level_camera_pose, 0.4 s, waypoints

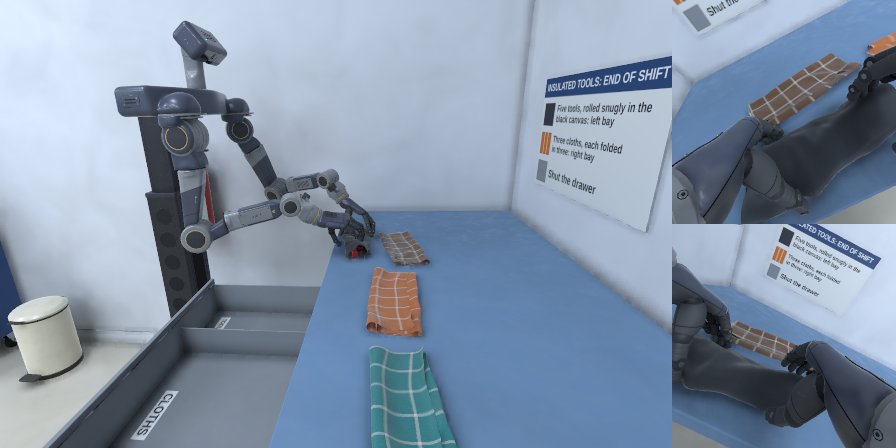R 30 411 1140, 39 90 22, 92 -38 -10, 66, tips 15 7 125, 21 87 126, 4 87 125, -13 88 122, -27 88 109. L 60 439 1276, -5 97 -25, -99 -3 11, 96, tips 15 11 123, 21 -104 125, 4 -105 125, -13 -105 122, -28 -103 103. Base. Camera 1282, -1 30 95, 100 4 0
R508603535539590522592462490066t500500500i500500500m500500500r500500500l500500500 L515610569495597475401497511096t500500500i500500500m500500500r500500500l500500500 B500500500

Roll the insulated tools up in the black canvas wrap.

R507605535539590522592462490065i500501500l500502499 Ll500499500
